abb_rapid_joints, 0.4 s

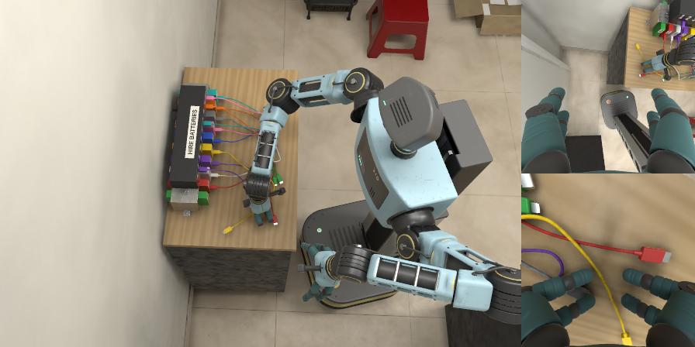R joints 51 31 -79 98 56 -84 -31, 417 -86 801, 0 1 -100, -11 99 1, 32, tips 19 -24 109, 19 24 109, -19 24 109, -19 -24 109. L joints 24 140 0 140 -35 53 -71, 344 228 1153, 29 -21 -93, -21 -97 15, 112, tips 19 66 131, 19 -66 131, -19 -66 131, -19 66 131. Torso joints 729. Base. Camera 522 477 2435, -8 -39 -92, -97 22 -1
T_ROB_R: MoveAbsJ [51.4,30.7,-79.2,97.9,56.1,-84.3,-30.9], vmax, fine, tool0;
T_ROB_R: g_MoveTo 31.8;
T_ROB_R: Set_thumb [18.6,-24.1,109.1];
T_ROB_R: Set_index [18.6,23.9,109.4];
T_ROB_R: Set_middle [-18.6,24.0,109.2];
T_ROB_R: Set_ring [-18.6,-23.9,109.1];
T_ROB_L: MoveAbsJ [23.6,140.0,0.4,139.6,-35.3,53.1,-71.1], vmax, fine, tool0;
T_ROB_L: g_MoveTo 111.7;
T_ROB_L: Set_thumb [18.6,66.1,131.0];
T_ROB_L: Set_index [18.6,-66.1,131.0];
T_ROB_L: Set_middle [-18.6,-66.1,131.0];
T_ROB_L: Set_ring [-18.6,66.1,131.0];
Set_torso [728.7];
Set_base [0.0,0.0,0.0];

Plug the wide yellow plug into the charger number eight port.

T_ROB_R: MoveAbsJ [52.0,31.8,-78.6,99.3,57.0,-85.3,-31.0], vmax, fine, tool0;
T_ROB_R: g_MoveTo 31.7;
T_ROB_R: Set_thumb [18.6,-23.6,108.9];
T_ROB_R: Set_index [18.6,23.6,109.6];
T_ROB_R: Set_middle [-18.6,24.1,109.1];
T_ROB_R: Set_ring [-18.6,-24.4,109.1];
Set_base [0.1,0.0,0.0];
